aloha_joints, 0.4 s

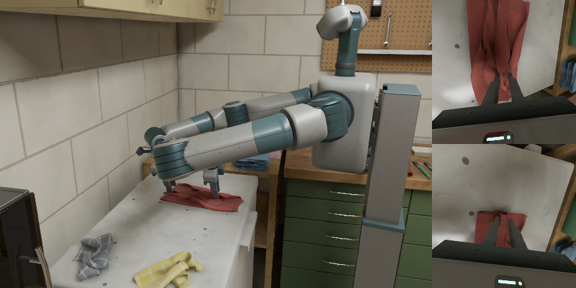R joints 77 -16 -93 37 -112 99 50, 689 60 38, 0 -38 -92, 7 -92 38, 26. L joints 76 38 -100 122 -113 55 102, 493 42 43, 8 -43 -90, 23 -87 44, 24. Torso joints 768. Base. Camera -35 1243 665, 38 -87 -30, -91 -40 1
[1.335, 0.666, -1.742, 2.128, -1.965, 0.958, 1.779, 0.19, 1.343, -0.278, -1.618, 0.639, -1.948, 1.721, 0.867, 0.20, 0.768, 0.000, 0.000, 0.000]

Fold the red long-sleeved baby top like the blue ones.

[1.455, 0.637, -1.725, 2.172, -1.836, 1.130, 1.821, 0.22, 1.381, -0.149, -1.532, 0.869, -1.892, 1.715, 0.970, 0.23, 0.768, 0.000, 0.000, 0.000]
